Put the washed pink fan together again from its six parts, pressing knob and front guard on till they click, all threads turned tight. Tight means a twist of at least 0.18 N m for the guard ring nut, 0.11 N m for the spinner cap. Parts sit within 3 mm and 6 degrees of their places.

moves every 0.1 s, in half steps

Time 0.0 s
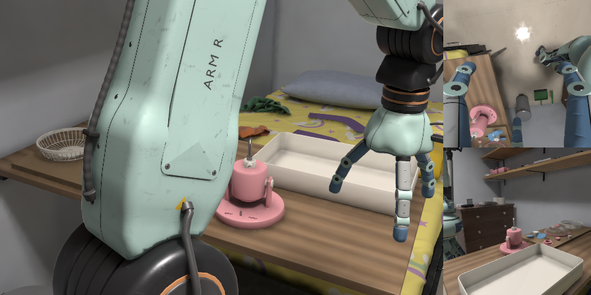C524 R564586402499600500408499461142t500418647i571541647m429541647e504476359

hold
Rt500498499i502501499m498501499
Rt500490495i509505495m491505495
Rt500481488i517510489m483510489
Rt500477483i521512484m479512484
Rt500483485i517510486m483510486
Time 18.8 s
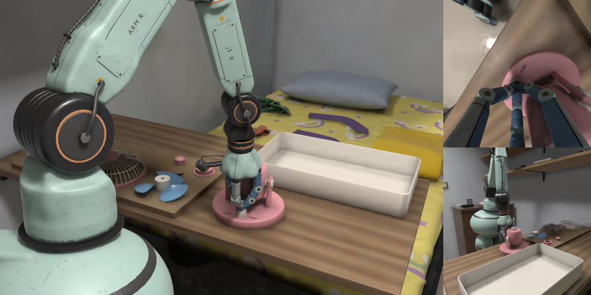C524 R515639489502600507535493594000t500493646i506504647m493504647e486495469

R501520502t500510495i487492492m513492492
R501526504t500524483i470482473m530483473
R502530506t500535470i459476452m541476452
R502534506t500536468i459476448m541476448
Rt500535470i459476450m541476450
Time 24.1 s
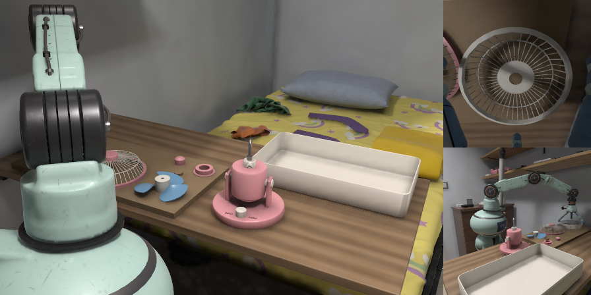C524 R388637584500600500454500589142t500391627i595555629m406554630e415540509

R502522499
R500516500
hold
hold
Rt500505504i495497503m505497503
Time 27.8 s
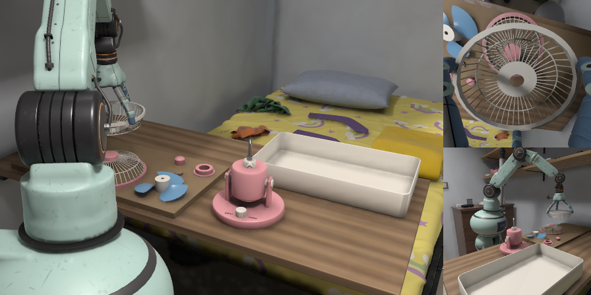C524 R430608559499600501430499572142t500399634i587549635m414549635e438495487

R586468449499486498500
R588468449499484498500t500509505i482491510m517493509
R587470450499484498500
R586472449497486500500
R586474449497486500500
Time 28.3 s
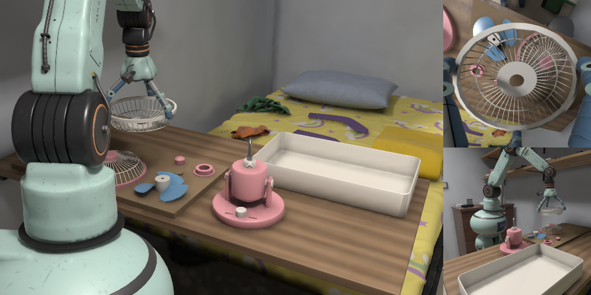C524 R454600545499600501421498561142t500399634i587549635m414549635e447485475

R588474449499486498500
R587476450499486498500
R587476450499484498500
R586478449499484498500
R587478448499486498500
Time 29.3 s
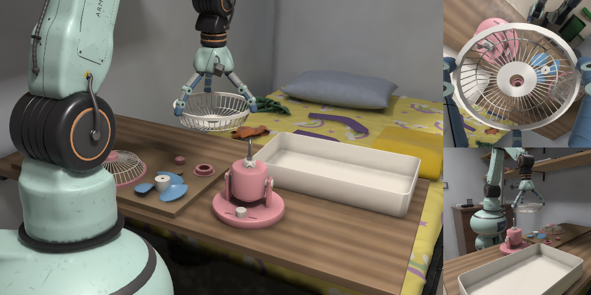C524 R501588517498600500407498536142t500399634i587549635m414549635e460478457

R586494449499486498500
R578500453499488498500
R563510463499492498500
R543520476
R522534489502498499500
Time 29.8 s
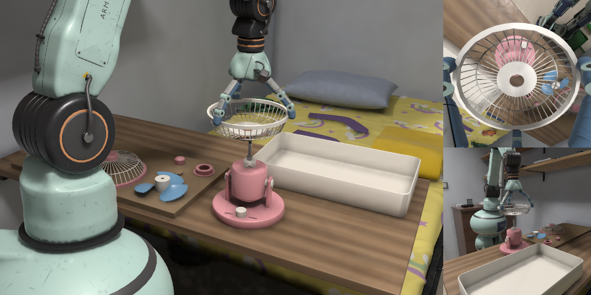C524 R520590506498600500404498527142t500399634i587549635m414549635e467479456

R507548496
R500560500
R498564501i481491510m517492509
R501548502
R500530500
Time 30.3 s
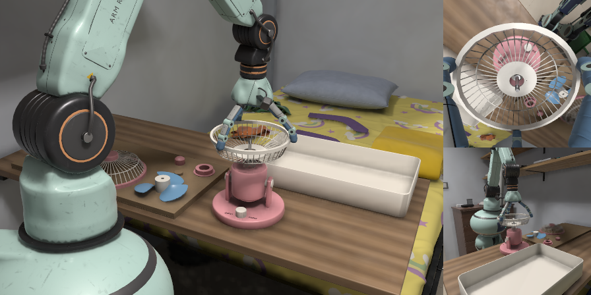C524 R521604506498600501404498527142t500399634i587549635m414549635e473484462

R499514498
R500504500
hold
hold
R499502498
R499504498
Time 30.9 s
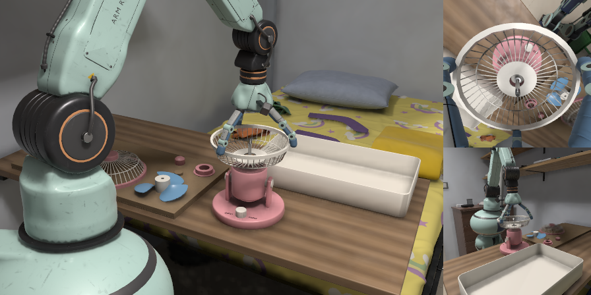C524 R521606505498600501404498527142t500399634i587549635m414549635e473484462

R499508498
R499514498
R500518500
R500520500
R500518500
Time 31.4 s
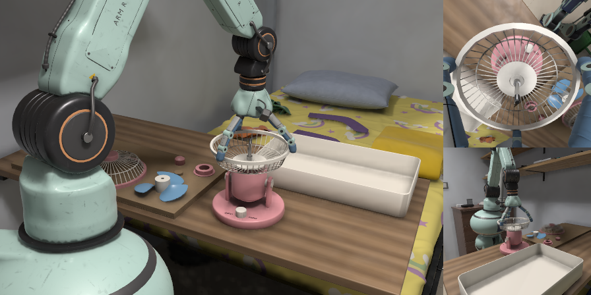C524 R521610505498600501404498527142t500399634i587549635m414549635e475486464

R500516500
R500510500
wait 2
Rt500504502i490495506m509496505
Rt500501500i500500501m500500501
Rt500498498i502501499m498501499
Rt500496497i504502498m496502498
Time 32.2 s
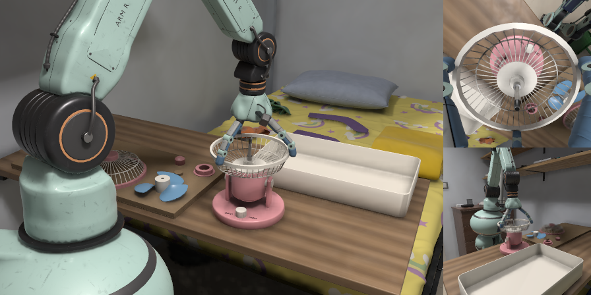C524 R521612505498600500404498527142t500398633i589551634m412550634e476487465

Rt500493494i507504494m492505494
Rt500494495i507504495
Ri504503496
Ri501501499m499501499
R500496500
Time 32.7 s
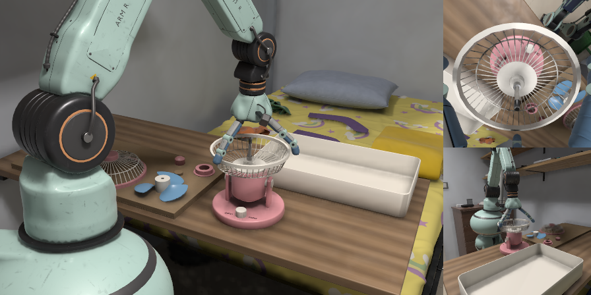C524 R521612505498600501404498527142t500392627i595555629m404555629e476487465

R500486500
R500472500
R500460500
R495452504500498500500t500513511i488494509m512493509
R491448511500494500500
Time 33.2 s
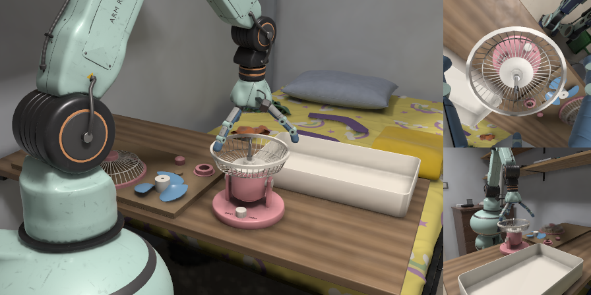C524 R520603506499600501403498526142t500398633i590552633m410552633e472483461

R487450522500490500500t500512510i489494508
R482460531498488501500t500512508i493496505m508496505
R473472542498486501500t500512507i488493509m512493509
R468482552499484498500t500511507i488493508m511494508
R464494559500482500500t500508504i488493506m510494506
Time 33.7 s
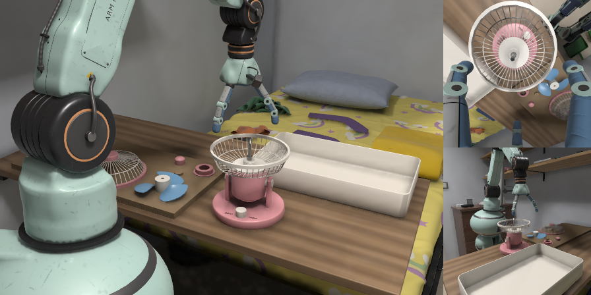C524 R514594517499600500401499513142t500416646i574543645m425543644e467482462

R461508561500482500500t500506502i488493503m511493503
R462520560500482500500t500506500i490494501m510494501
R465526560502482499500t500505500i489494500m511493501
R465536557503482500500t500505500i490494500m511494500
R467542553501482502500t500509500i490494500m511494500
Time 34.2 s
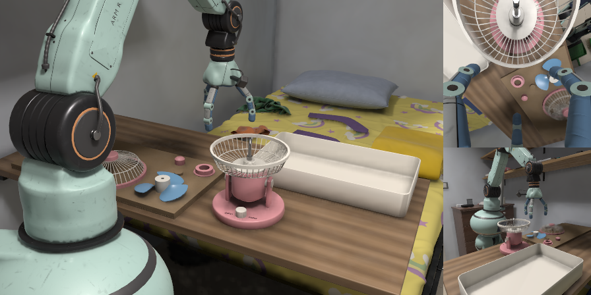C524 R504601533499600500400499496122t500426647i557533647m442533647e466487471

R468548552500480500500t500509500i490494500m510494500
R471552546502480499500t500509500i490494500m510494500
R475556541502482499500t500508500i490494500m510494500
R476560537502482499500t500508500i490494500m510494500
R479566534501480502500t500509500i490494500m510494500
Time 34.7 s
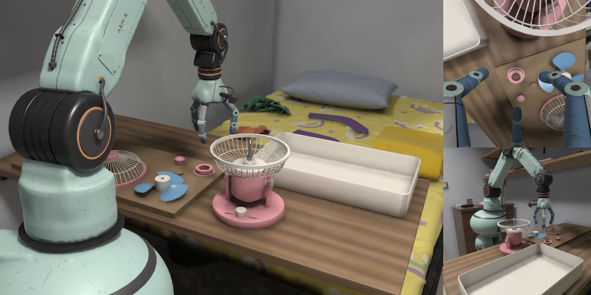C524 R496617544500600499403500478089t500440647i542524647m457524647e467496483

R484568527501482502500t500510500i496497500m509495500
R489566521502482499500t500510500i496497500m504498500
R490566516502482499500t500509500i497498500m503498500
R494558511502486499500t500511500m502499500
R497548505502488499500t500502499i496498499m505497499
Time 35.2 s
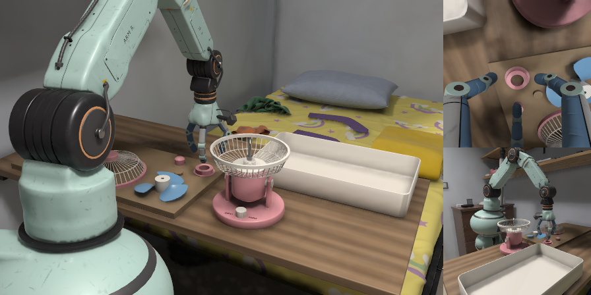C524 R494634549500600500407500463069t500456647i536520647m464520647e469507493

R498538501500490500500t500506499i490494498m510494498
R498526501500494500500t500503500i497499500m502499500
R500514500500496500500t500509499i493496499m506497499
R500506500t500501500i505503501m495503501
hold
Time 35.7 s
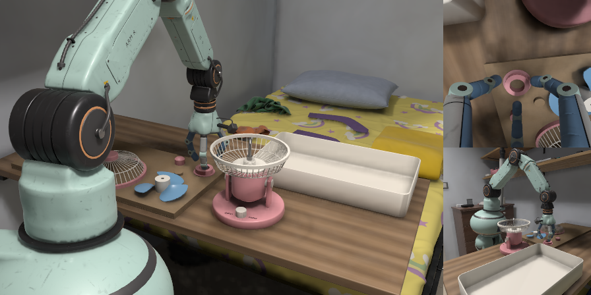C524 R494639549500600499409500459058t500461646i531518646m469518646e470511495

hold
R500500500
R498506501
R493514504
R491520505
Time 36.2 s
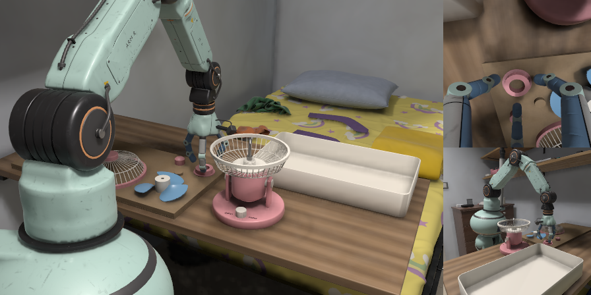C524 R493641549500600499409500459064t500460646i535520647m466520647e469512496

R495524504
R500520500
R502510499
hold
R500500500
Rt500504500i496498500m504498500
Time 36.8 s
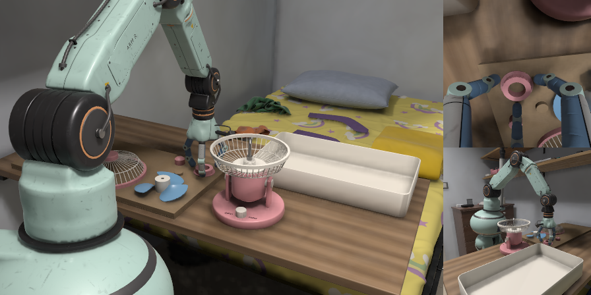C524 R492644549500600499409500459064t500460646i535520647m466520647e470515497

hold
Rt500504500i496498500m504498500
Rt500504500i496498500m504498500
Rt500504500i496497500m504498500
Rt500504500i496497500m504498500
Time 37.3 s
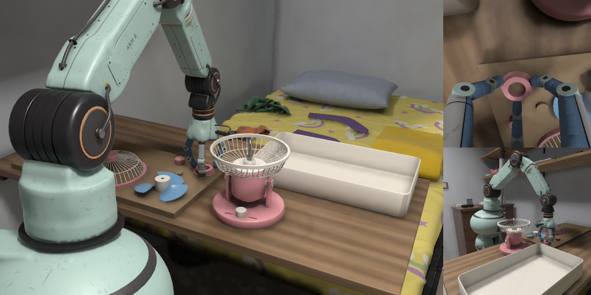C524 R492644550500600499409500459052t500466646i529517647m471517646e470515497

Rt500504500i496498500m504497500
Rt500504500i496498500m504497500
Rt500501500i499500500m500499500
Rt500505498i492495497m508496497
Rt500512496i484490493m516491493
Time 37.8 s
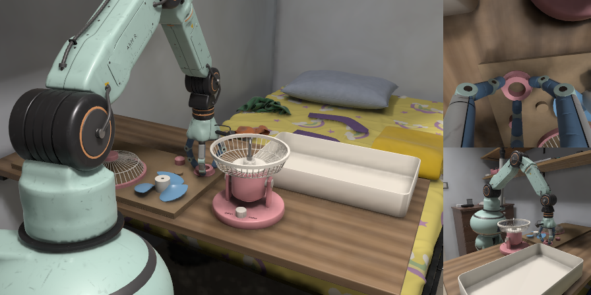C524 R492644550500600499409500459045t500469646i526515647m474515647e470515497

Rt500517493i478487489m523487489
R500494500t500517494m521488490
R500484500i479489490
R500476500
R499474498
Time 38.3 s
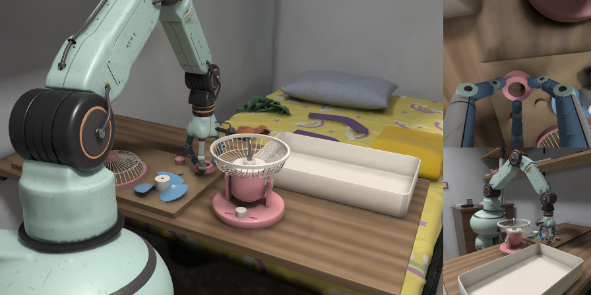C524 R493641550500600500409500459042t500470646i525514646m475514646e469513496

R499482498
R500492500
hold
hold
R500484500
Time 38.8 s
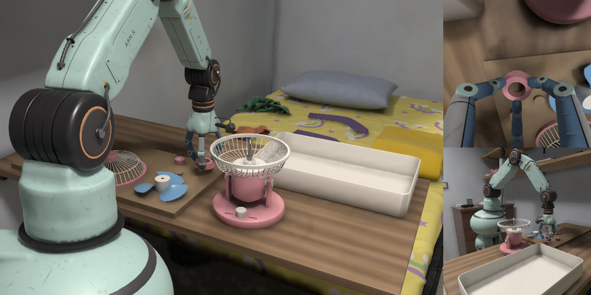C524 R492638550500600499409500459042t500470646i525514646m475514646e469511495

R502464499
R503442495
R505424490
R508412485
R513408478500500500500
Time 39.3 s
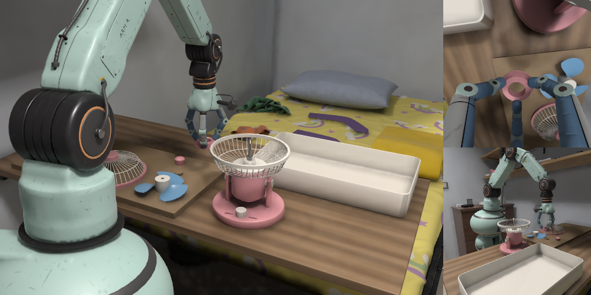C524 R494619547500600500409500459042t500470646i525514646m475514646e467501488

R519406467
R527412458
R533422447
R539428439
R544440429
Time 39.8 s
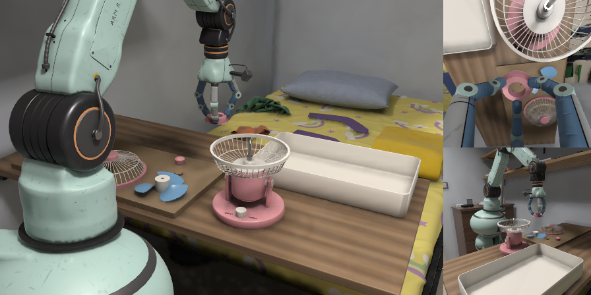C524 R503597534500600500409500459042t500470646i525514646m475514646e465487472

R549454425
R550468421
R552480417
R552494420
R547508427
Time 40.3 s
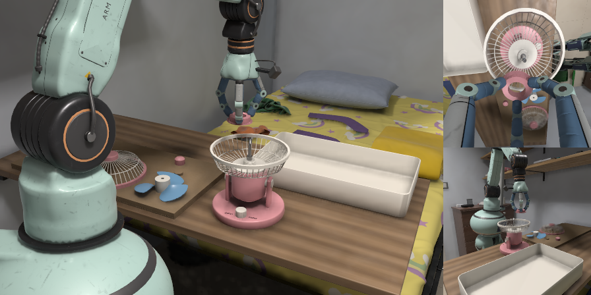C524 R516592512500600501409500459042t500470646i525514646m475514646e466480460

R536520444
R524528463
R513540481
R505548496
R501558502
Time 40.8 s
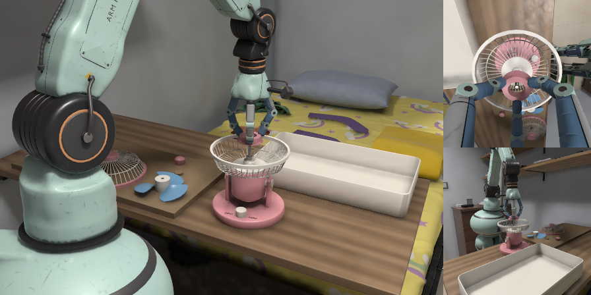C524 R521602505500600500409500459042t500470646i525514646m475514646e471482460

R498560501
R500548500
R500530500
hold
hold
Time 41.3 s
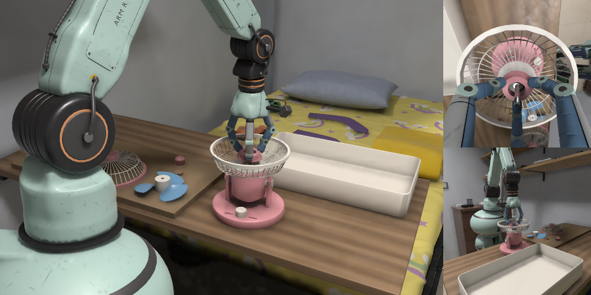C524 R521611505500600500409500459042t500470646i525514646m475514646e475486464

R500500500
hold
Rt500516494i480488491m521489491
R500502500
R500504500
R500510500
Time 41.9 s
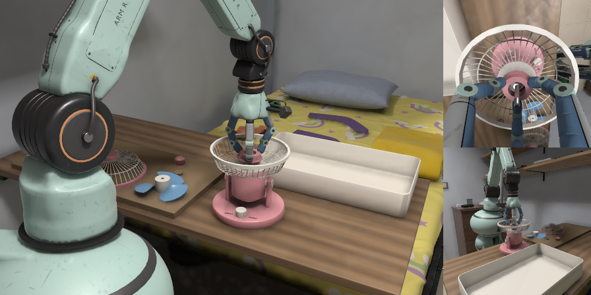C524 R521612505500600500409500459042t500470646i525514646m475515646e475486464

R500512500
R500512500
R500510500
R500506500
hold
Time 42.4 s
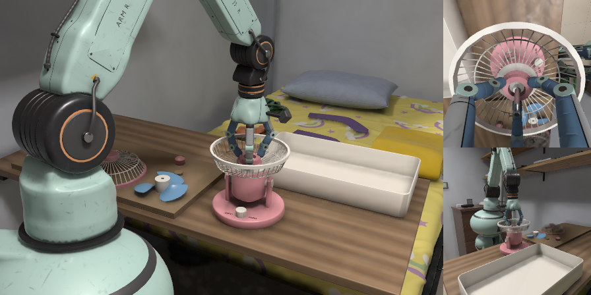C524 R521614505500600500409500459042t500470646i525514646m475515646e476487466

hold
R500504500
R500510500500506500500
R500508500500530500500
R500504500500558500500
R500504500501584502500i478489491
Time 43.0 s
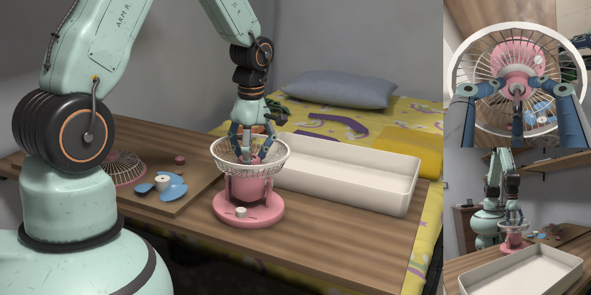C524 R521615505500600500402500480043t500470646i526514646m476515646e476487466

R500504500501598502500
R500504500501604502500
R498504501501606502500
R500504500501606502500
R500504500500608503500
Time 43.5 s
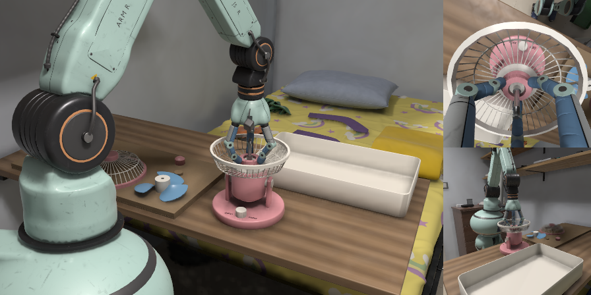C524 R521615505500600501426500567043t500471646i526514646m475515646e476487466

R498504501500606503500
R498504501501606502500
R500504500500604500500
R500504500501606502500
R498504501501606502500i479489490m520487490
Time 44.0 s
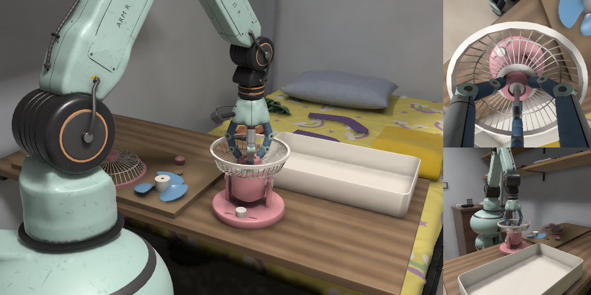C524 R521615505500600500513500599043t500470646i525514646m475515646e477488466

R498504501501606502500
R498504501501604502500
R500504500500604500500
R500504500500606500500
R498504501503604500500
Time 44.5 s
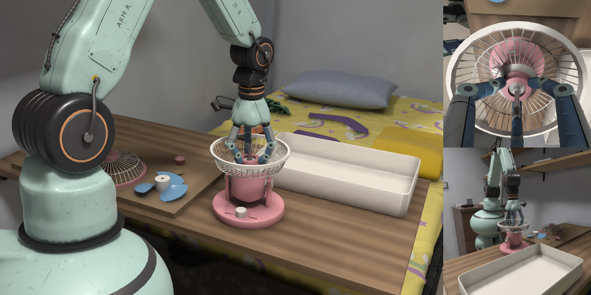C524 R521615505500600500589500546042t500471646i525514646m475515646e477488466

R497504500503606500500
R497504500501606502500
R498504501501606502500
R498504501500606500500
R498504501500606500500
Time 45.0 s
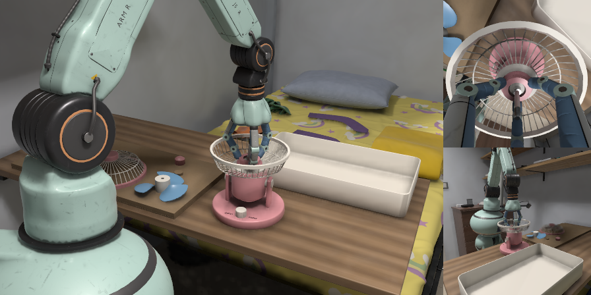C524 R521615505500600500588500452042t500471645i525515646m475515646e477488466

R498504501501606502500
R498504501501604502500
R498504501500604500500
R498504501500592500500
R498504501500576500500
